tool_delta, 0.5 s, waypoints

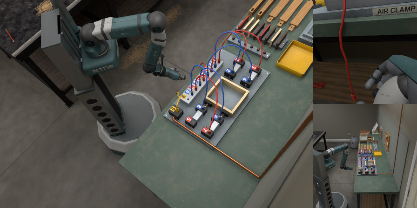R -66 1378 965, 47 70 54, 67 12 -73, 14, tips 17 26 106, 17 68 108, 6 43 74. Base. Camera 2100, -14 87 48, 99 16 0

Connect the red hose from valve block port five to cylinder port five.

R398526604495508495501t500500500i501500500m500500500
